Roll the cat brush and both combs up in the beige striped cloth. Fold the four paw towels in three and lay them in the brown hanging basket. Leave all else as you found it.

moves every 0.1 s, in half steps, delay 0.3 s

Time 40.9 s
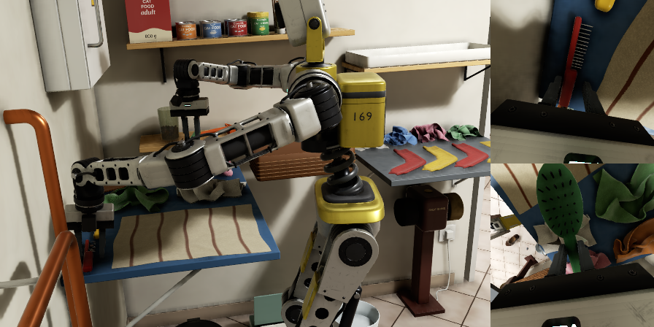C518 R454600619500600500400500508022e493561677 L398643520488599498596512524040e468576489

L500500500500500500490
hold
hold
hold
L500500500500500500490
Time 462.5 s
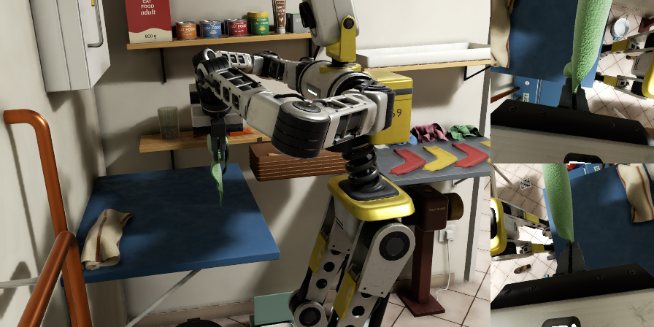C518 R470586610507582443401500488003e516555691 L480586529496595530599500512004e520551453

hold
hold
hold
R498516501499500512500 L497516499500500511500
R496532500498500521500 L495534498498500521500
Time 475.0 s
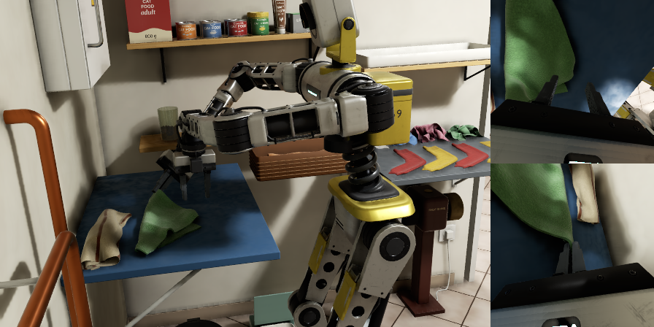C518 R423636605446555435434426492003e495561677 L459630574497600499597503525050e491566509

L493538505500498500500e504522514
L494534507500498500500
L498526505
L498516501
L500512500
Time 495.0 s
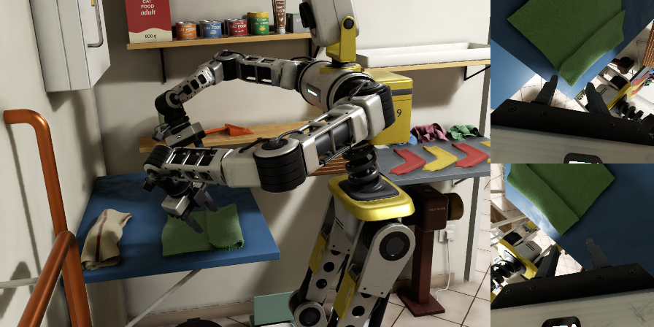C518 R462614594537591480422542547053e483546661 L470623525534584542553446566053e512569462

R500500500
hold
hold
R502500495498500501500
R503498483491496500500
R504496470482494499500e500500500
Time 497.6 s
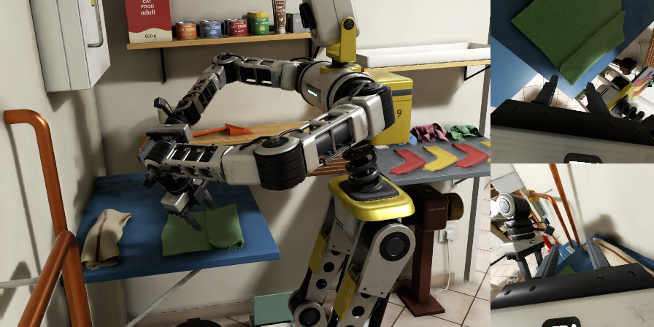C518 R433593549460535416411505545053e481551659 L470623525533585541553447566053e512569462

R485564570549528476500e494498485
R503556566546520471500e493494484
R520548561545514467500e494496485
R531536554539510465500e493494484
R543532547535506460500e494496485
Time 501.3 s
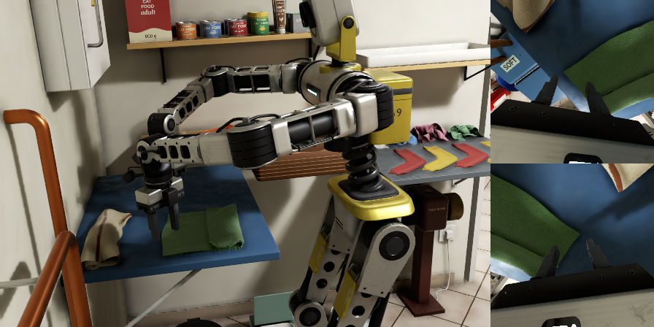C518 R440631579503600498422504562053e473558641 L445631524502600503561496579053e500564478

R504534498e500510496 L503534501500498500500
R503534501 L501534502
R500524500 L501526502
R500516500 L500514500
R500510500 L502510499
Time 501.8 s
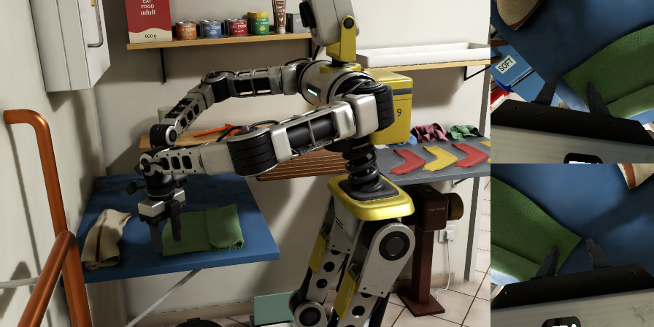C518 R441640579503600498422504562053e473562640 L445640524502600503560497580053e500568479

R502510499500500500494 L500510500500500500493
R504506498 L501506502
R505504496500500500491 L503504503500500500493
R505504496 L504504505
R505504498500500500493 L504504505500500500493
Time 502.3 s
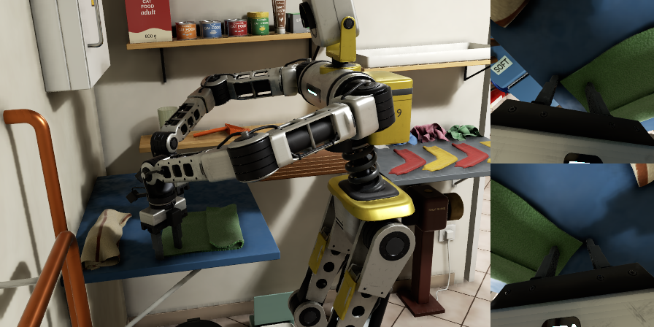C518 R441644579503600498422504562049e473565639 L445644524502600503560497580046e500571480

R507504497499500498500 L507504506501500497500
R507504497499500498493 L506504504501500497494
R507504497499500498500 L507504506
R505504498499500498494 L504504505502500499493
R507504497 L505504507
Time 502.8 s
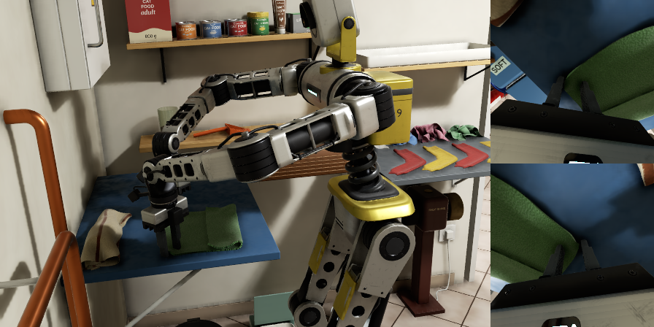C518 R442644578504600497422505562026e473565639 L447644526503600504560495580026e500571480

R507504497498500496493 L506504504503500497494
R507504497 L507504506
R505504498498500496494 L506504504503500497493
R508502494495500493494 L507504506507500495493
R507502497494500492500 L504504505508500492500
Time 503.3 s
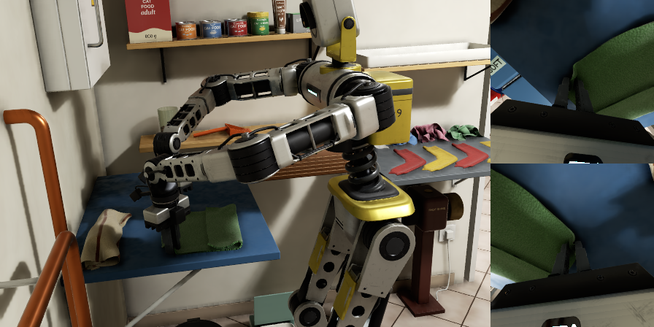C518 R444644577505600495422507562013e473565639 L448644527504600506560493580013e500572480

L504502505
R502502499
R502502499499500498500
hold
hold
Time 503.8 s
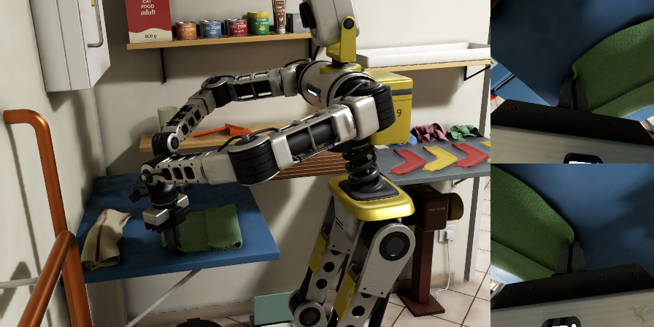C518 R445644576509599492422512561005e474566639 L449644529508599510560487579005e500573480

R503494501496498506500 L504496500503504507500e509490481
R504488500491498515500 L505488502507510516500
R505482498488498518500 L506482504509512520500
R504482498487496519500 L505482502509512520500
R504482498487496519500 L505482502507512521500
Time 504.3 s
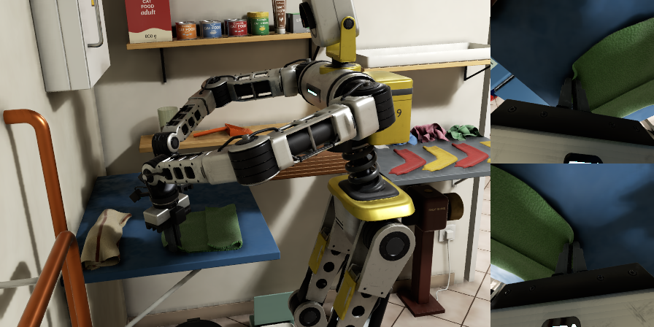C518 R445644576509599491421513561005e474566641 L449644529506599511561488578005e500572478

R506482499488496516500 L505482502509514520500
R509478500485488515500e515486539 L508478503514518518500
R512476501480478513500 L513476501517522514500
R513476501476474510500 L516476502519524513500
R516476502476474510500 L517476503522526514500
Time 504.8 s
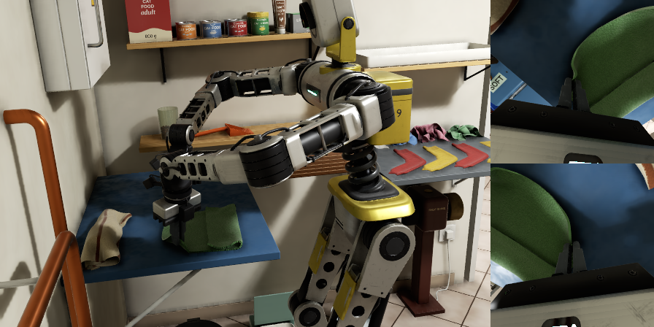C518 R447639575492598479418506557005e477563651 L451639529488597519572495570005e506570468

R516474502476472510500 L519476503522526514500
R516476502478472510500 L518476501519526513500
R521480502484470507500 L522482501516528511500
R522486501490468507500 L526486504510530509500
R524488500492466506500 L528488503507532506500
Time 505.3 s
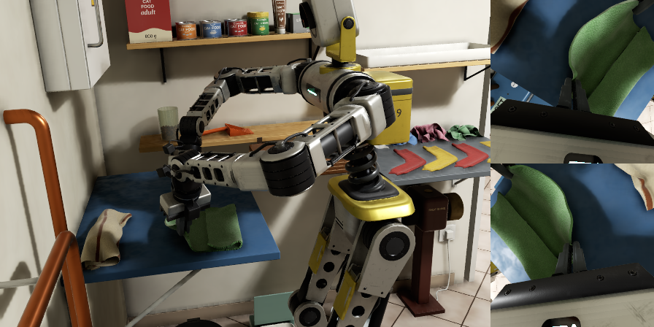C518 R451632576489590457407505536005e483563663 L455632530482590540586495551005e516571458

R527490501491464504500 L528490503507532506500
R526490504491464504500 L528490503507532506500e511496491
R526490504492466508500 L528490503506532508500
R526500504498472516500 L528496503500528515500
R525508502501476526500e510494513 L527506501495522524500
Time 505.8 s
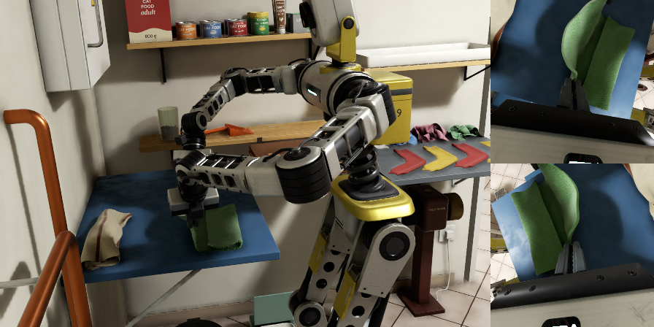C518 R457628576499584445400502506005e488564669 L461628531488584553597498525005e522572454

R525510502500478530500e510490513 L525510502493520529500
R526508504500480530500e514494516 L525512502494520531500
R525510502500482530500e516506517 L525512502494520531500
R525510502500482530500e515506513 L523510503493520529500
R521512504503482531500 L521512502491518528500
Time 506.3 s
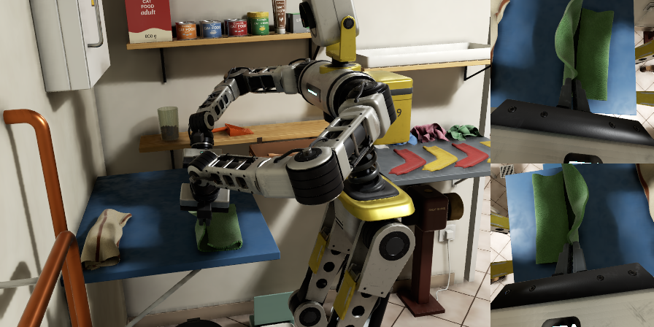C518 R464628577499582443403485480005e491564673 L469628531487583555599515501005e527572451

R518514501505484531500 L519514503489516529500
R518516501507484530500 L518516501489514529500
R516516502507484530500 L518516501489514529500
R517516503505486531500 L519516503489514529500
R516516502505486531500 L517514503489514529500
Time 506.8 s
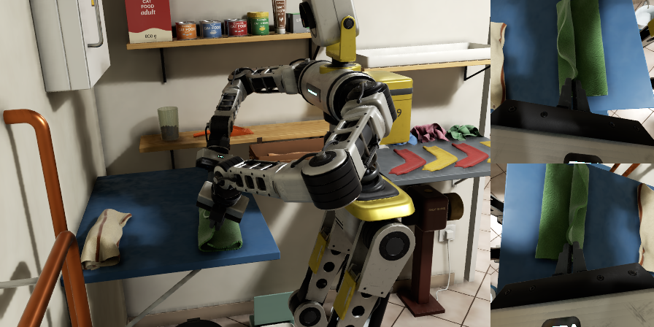C518 R470631578484581444416459464005e494566676 L475632532473581552589541481005e533573448

R512512501504488529500 L512512501490512526500
R507510501505492526500 L506510499489510525500
R504508500504494524500 L504510500490506522500
R504508500504494524500 L505510502492506521500
R506508499504494524500 L506508499492506521500
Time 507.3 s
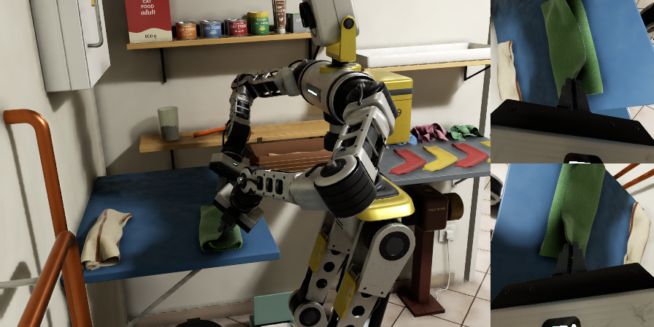C518 R474635578470577444436440451005e497571677 L479635532459577548572560466005e538576446

R506508499503494523500 L506508499492506521500
L503504501495504513500
R500502500502498504500 L500502500498502505500
hold
R500502500500500500500 L500500500
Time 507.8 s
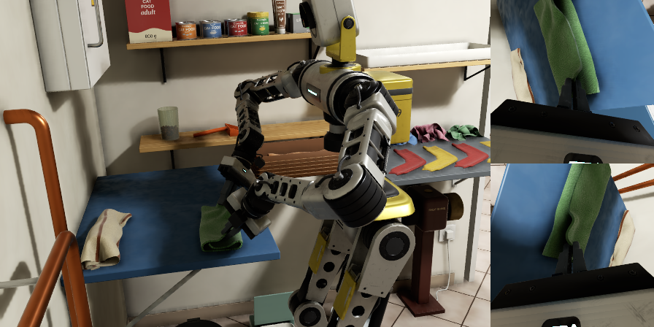C518 R476638578456571445454430446005e499577677 L481638533446572545557570457005e543580446

hold
hold
R500498500502500499505 L500498500499500498505
R500494500504500498514 L498496501497500497514
R499494498503500497500 L498494501497500497500
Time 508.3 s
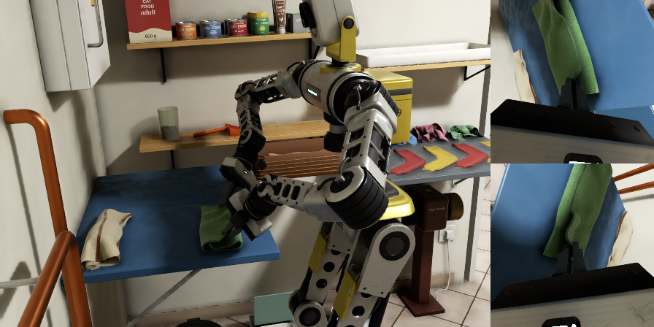C518 R476638578455571445455429445005e499578677 L481638533445571545555571456005e543581446

R499494498503500497509 L498494501497500497509
R499494498504500498500 L498494501497500497500
R500492500505500498500 L500494500496500495500
R504494509507500495500 L508494492495500493500
R510494517509500491500 L515494485493500490500
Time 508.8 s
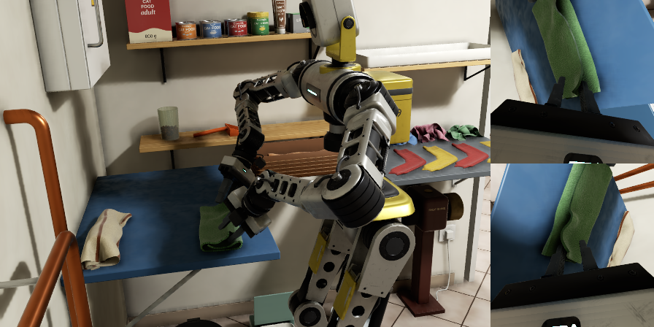C518 R476637578457573447454431444028e498576676 L480637533447573543556569454028e541580446

R512494523511500491500 L518494481493500488500
R513494525511500491500 L517494479491500489500
R512494523511500491500 L517494479491500489500
R512492521511502491500 L516492482493498488500
R507484516509512485500e489476494 L510484487493488484500
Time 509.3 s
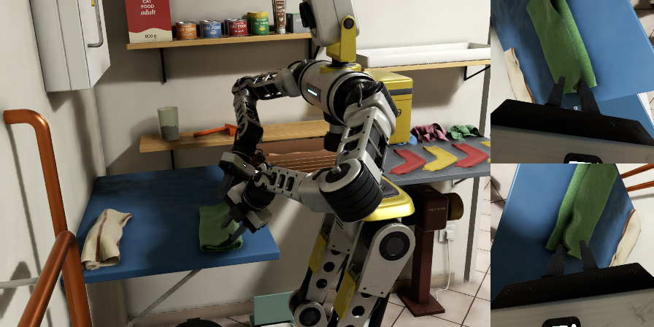C518 R478635582461579453450439438028e498572677 L483635530453579538562561450028e541576445

R502476510509524481500 L503474492493476479500
R498470505510528478500 L500470496495470478500
R499470503510530478500 L501470497495470478500e460484513
R499470503510530478500 L501470497496470476500
R499472503510530478503 L500472496496470476503
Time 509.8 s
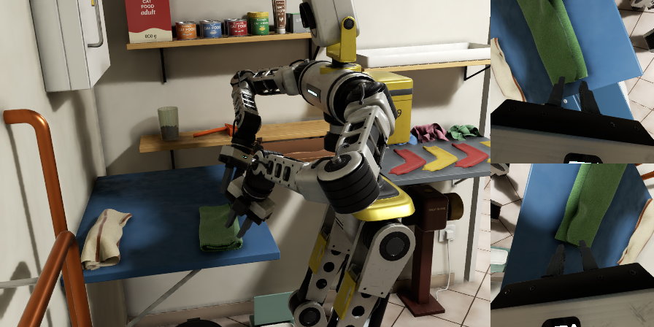C518 R480631586467587463438451439028e495567677 L486631526461587529573549453028e538573445

R496482502505532482500 L497484499499468483500
R496496500499536487503 L495496502503466488503
R497502497498538490500 L495502502504464489500
R495502498496538491503 L494502501505462491503
R495504498496536491500 L495502502506462493500
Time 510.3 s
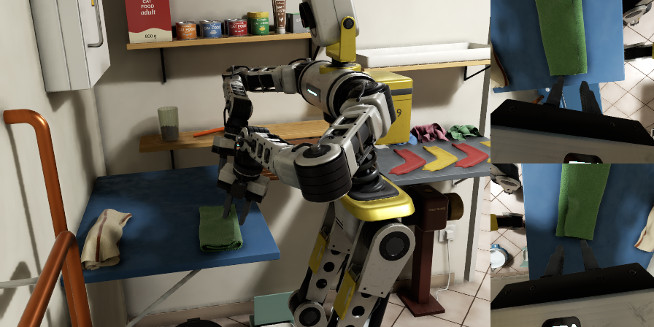C518 R479624587477595479413470460034e488563670 L486624525473595516593530479034e528570450

R497504497498536490503 L495504502505464491503
R496502495498536490500 L495504502505464491500
R494502496496536491503 L495502502505464491503
R497504497496538491500 L495502502505464491500
R497502499498538490503 L495502502505464491503
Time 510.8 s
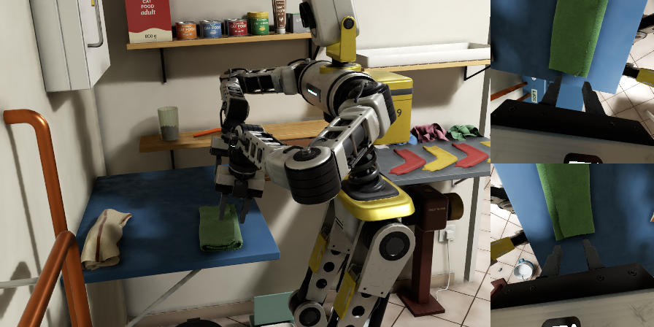C518 R478625586479596483403477490040e486565667 L485625526476596512597523510040e525572452

R497502497498536490500 L495502502503462492500e486500508
R495502498498536490503 L495502504503462492503
R495504498496536491500e495500489 L495502504505464491500
R496502495496536491503 L495504502505464491503
R496502495498536490500 L495502502505464491500
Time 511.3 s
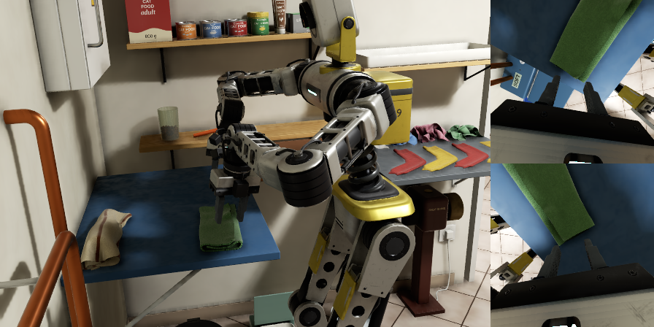C518 R477625585483598487404486525046e485567664 L483626526480598509589514544046e521573455

R497502497498538490503 L496502502505464491503
R497504497498538490500 L495502504505464491500
R497502497497536493503 L495502504505464491503
R496502495497536493500 L495504504505462491500
R496502495498536490503 L495504504505462491503
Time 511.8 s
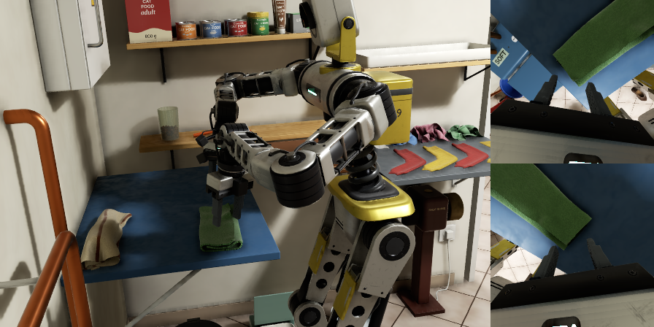C518 R476626585488599490418496557055e483568662 L482626527486599507570505572055e519575457

R496502495498536490500 L495502502505464491500
R497502497496538491503 L495502502505464491503
R498502496496538491500 L495502504505464491500
R497502497498536490503 L495502504505464491503
R496502495498536490500e498502496 L495502504505464491500
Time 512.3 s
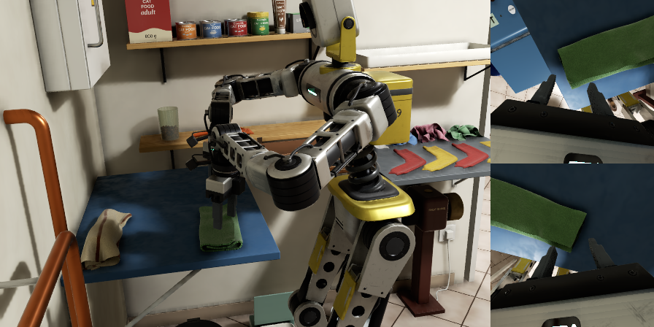C518 R475627583493599491442504581061e483570660 L480627528492599508541496591061e517577459

R496502495496536491503 L495502504505464491503
R496502495496536491500 L495502504505462491500
R496502495498534490500 L495502504503466492500
R498502496498522495500 L497502503502480495500
L498500501502492499500
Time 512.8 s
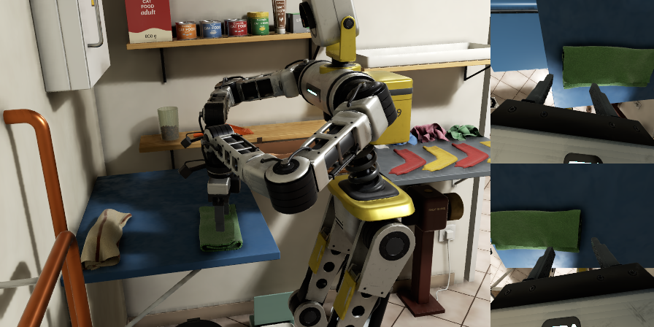C518 R474627582499599489477511597070e483572660 L479627529497599511503489599070e516580461

R500500500
hold
R500502500 L500502500
R500514500 L498514501500502500500
R501526497500502500500 L496528502e499504503
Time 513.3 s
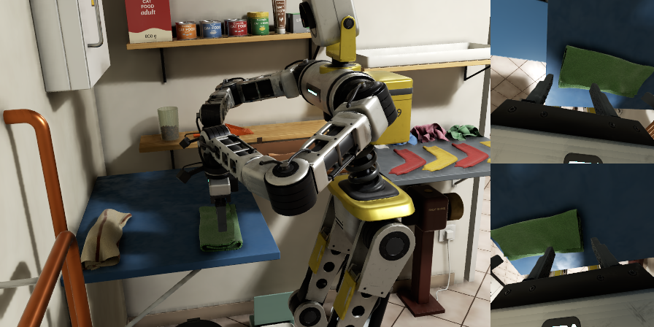C518 R473628582501599487491513599070e483572660 L478628530499599512489488599070e516580462

R501532497 L496534502500504500500
R499534498500502500500 L496532502
R499534498500504500500 L496532502500502500500
R501532497 L495532502500502500500
R502532499500502500500e500508496 L495532502500504500500
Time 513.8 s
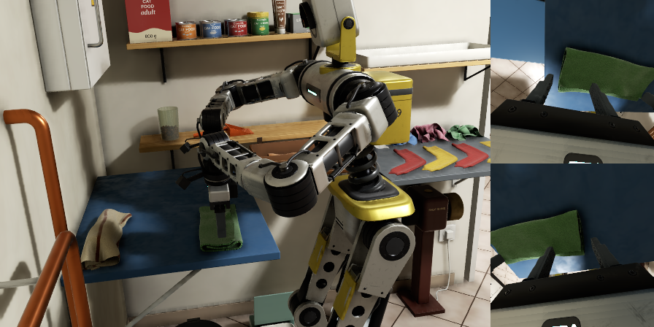C518 R473632581501599487491513599070e483575660 L478632530499599512491488599070e516581462

R499530498500502500500 L496532502
R499522498 L498524501
R500514500 L499514498
R502510499 L499508498
R500508500500500500494 L500508500500500500494
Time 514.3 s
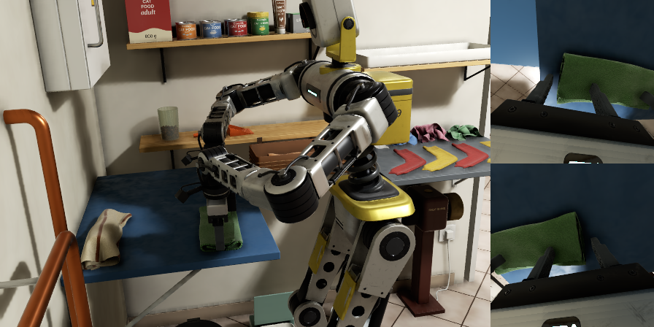C518 R473642581501599488494512599070e484578658 L477642531499599512494488599070e517586464

R501506497 L499506503
R500504496498500501494 L500504504502500499493
R499502494 L501502506
R499502494497500499494 L500502504503500501493
R501502493497500499500 L499502507503500501500
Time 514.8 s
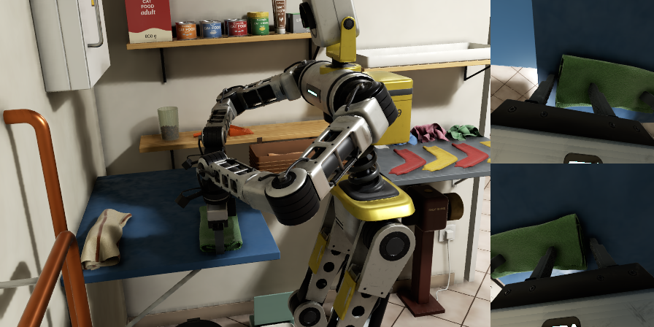C518 R473644580501599487494513599064e484579658 L476644531499599513494487599064e517586464

R499502494497500499492 L499504507502500499494
R499500494496500500500 L500502509504500498500
R499502494496500500495 L501502506504500500494
R501502493496500500500 L501504506504500500500
R501502493496500500493 L501504506504500500494
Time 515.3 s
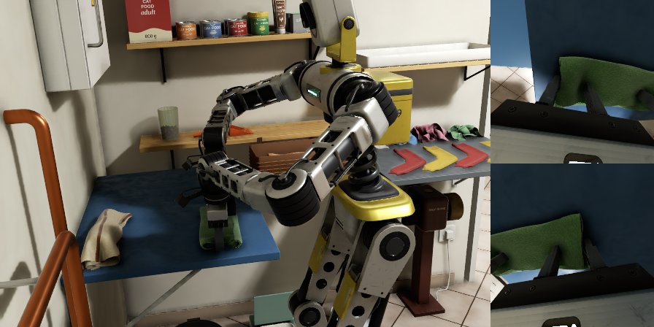C518 R473644578501599484494516599045e484580658 L476644533499599516494484599045e517587464

R500500491494500501500 L500502509506500499500
R499502494493500499494 L501502506506500499494
R499502492491500500500 L501504506509500500500
R499500494489500500494 L501504506509500500493
R501500493488500499500 L500502509511500500500
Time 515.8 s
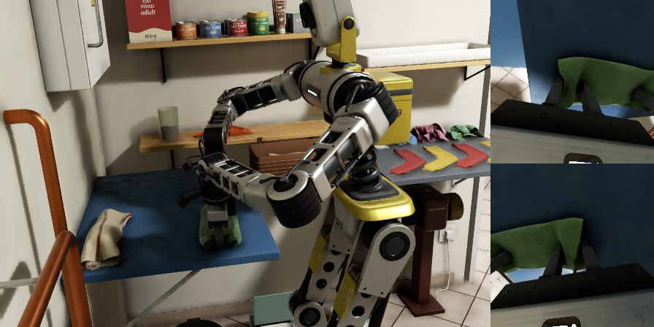C518 R474644577501598480494520598033e485581659 L476643535499598521494479598033e518588464

R499502494490500498500 L500502509511500500500
R500502496493500499500 L500504504507500501500
hold
hold
L501504502
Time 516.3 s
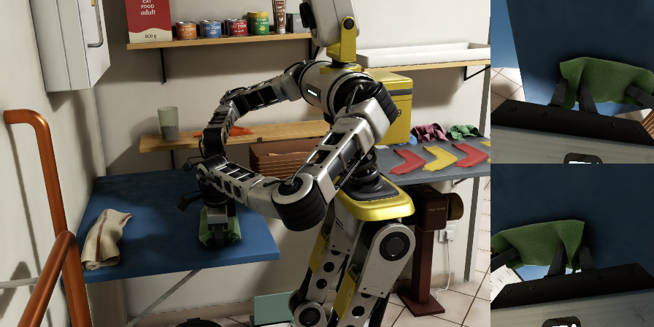C518 R474643575502596471494529595023e487582661 L476643537498596529494471595022e520589462

R499502498500500500490 L501504502500500500490
R499502498500500500490 L502504504502500499490
R501502497 L502504504501500497490
hold
hold
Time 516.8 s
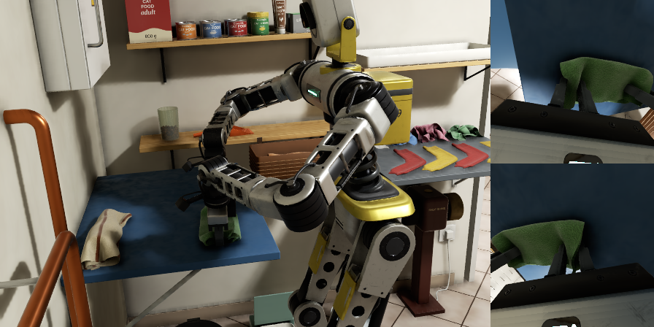C518 R474643575502595469494531595014e487582662 L476643537497595530495470595016e521589462

R500504500500500500494 L501504502500500500492
R499504498
R499504498502500499494 L499506503498500501493
R501504497502500499494 L499506503498500501493
R501504497499500498495 L501506502499500498494
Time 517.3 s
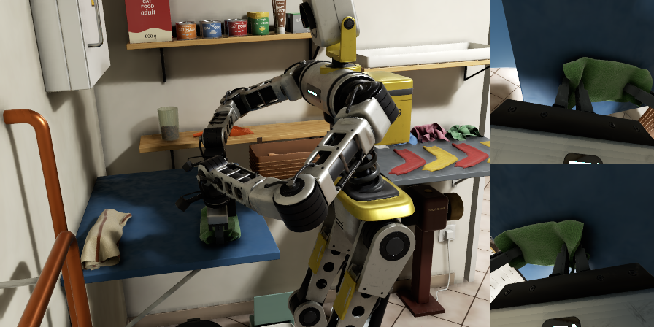C518 R474643574501595469494531595012e487582662 L476643537498595531494469595013e521589462

R501504497499500498495 L500506500
R499504498500500500495
hold
hold
hold
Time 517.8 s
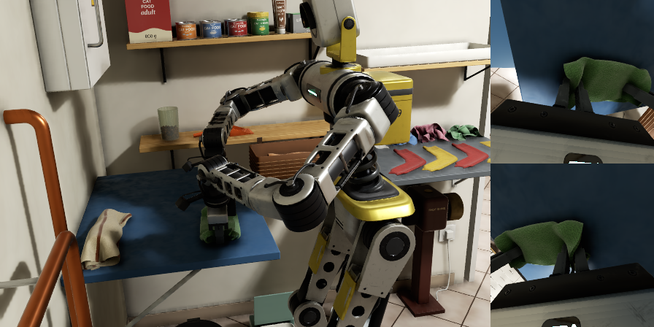C518 R474643574501595470495531595010e487582661 L476643538498595531494469595012e520589463

hold
R500484500 L500486500
R500466500 L500468500
R499454498 L498456501
R500452500 L500452500
R500452500 L500452500
R500458500e495476502 L500456500e491476495
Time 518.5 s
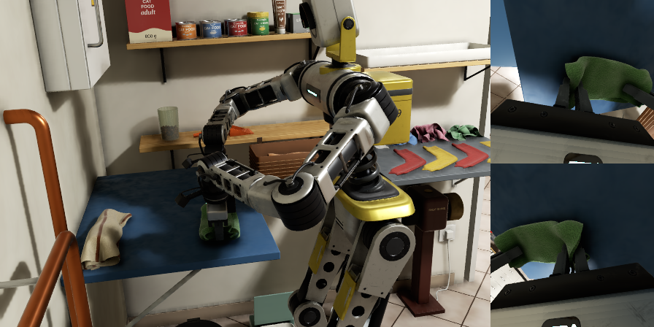C518 R474640574501595470494530595010e486580661 L476640537498595531494469595011e520588462

R500474500 L500474500
R500492500 L500492500500500500500
hold
L500500500
hold
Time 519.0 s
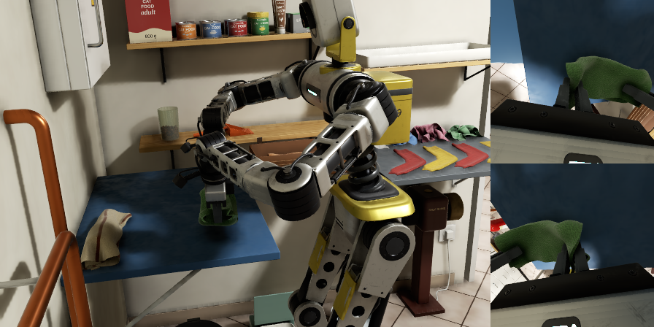C518 R474629574501595470494530595010e485575662 L476629538498595530494469595011e518583461

R496498500 L496498500
R477486502502500499500 L476488500498502501500
R455474502504502498500 L452474499496502500500
R446470502504502500500 L441468500496502500500
R444468501504504500500 L439466501494502501500
R444466501504504500500 L441466500494504501500
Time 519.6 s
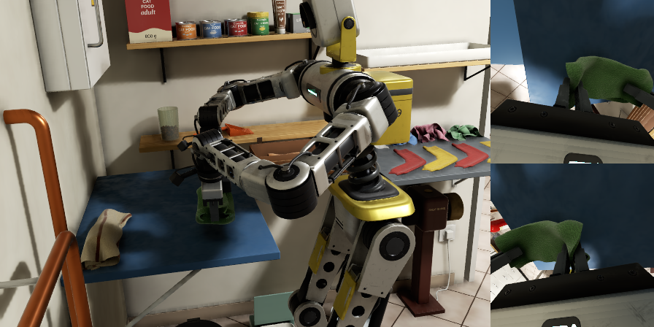C518 R470626574502596471495529595010e484574661 L473627537498595530495470595011e517582462

R443468503505502502500 L440468498494504501500
R444468503505502502500 L440468498494502501500
R444468503506504499500 L441468500494502501500
R444468503506504499500 L441468500494504501500
R444468503507504501500 L440468498494504501500
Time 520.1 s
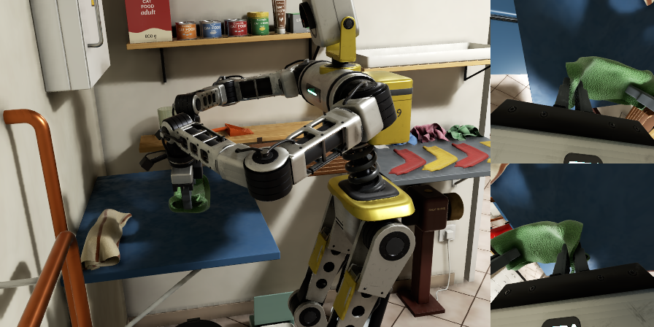C518 R455618575501597475497525597010e481570656 L456618537499597525497475597011e507577471

R444468503e485474472 L440466498494502501500
R448468501505502502500e484470470 L445470498495502502500
R469482503504502500500e491484480 L467482499496502502500e483476527
R489494500 L488494499
hold
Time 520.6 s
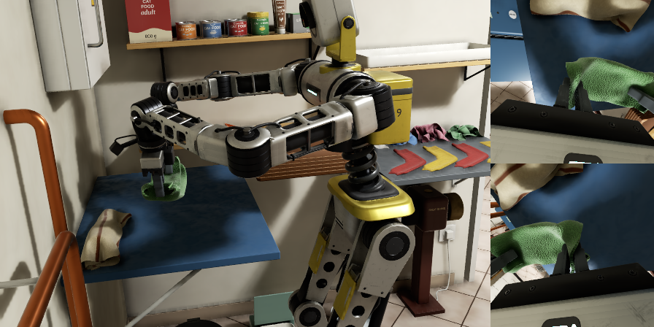C518 R440609575500598479500521598010e476564649 L440609537500598520499480598011e498569482

hold
hold
R499500503
B500500498
L500500500 B498500489
B496500475
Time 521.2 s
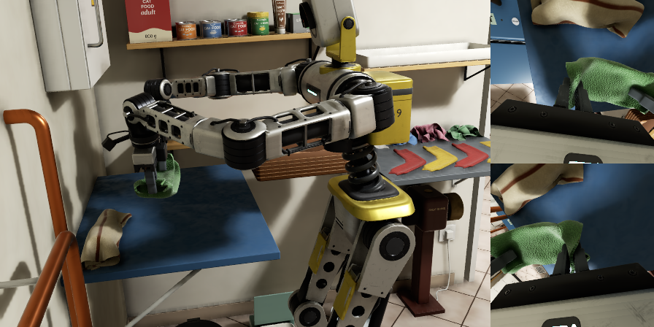C518 R437607575500598481500519598010e475562647 L437607537500598520500480598011e496566486

L502500504498502501500 B493500461
R502500504 B491500449
R502500504 B490501439
L501498502 B489501432
B488501428
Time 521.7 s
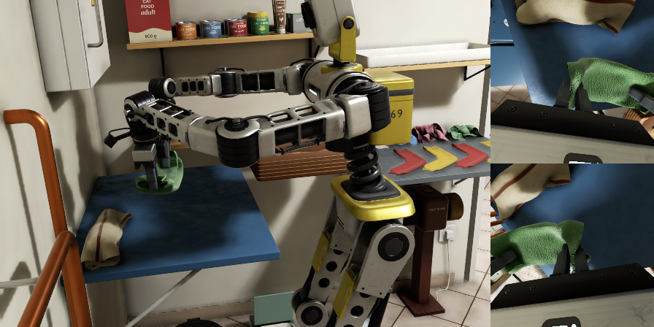C518 R439607584498598481507519598010e482562653 L437608546501598519507481598011e492566491

R501500502500502500500 B488501427
L500500500 B488501429
L497500499500502500500 B489501434
B491500443
R499500498 B493500454
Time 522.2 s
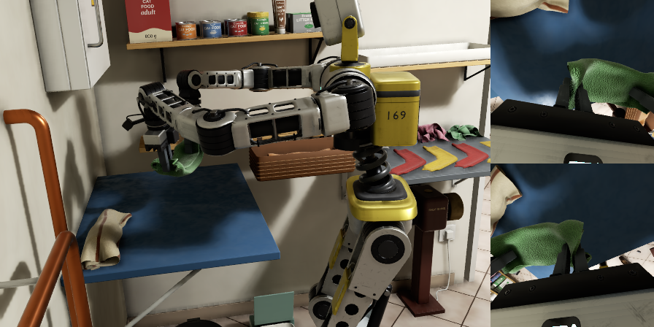C518 R455608620493598482534519592010e519562675 L442607584506598518534481592011e479566518

L499500498 B494500466
B496500480
R499498498 L500500496500500500500 B499500492
R497500497 B501500493
R497500499 B501500484
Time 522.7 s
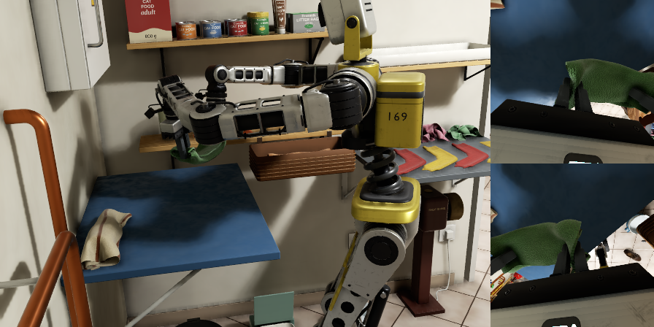C518 R470608639490598483549520585009e538562682 L451608606509598516549481585011e476566532

B500500472
B499500461
R501500502 L501500502 B499500452
R501500502 L501500502500502500500 B500500444
B500500437
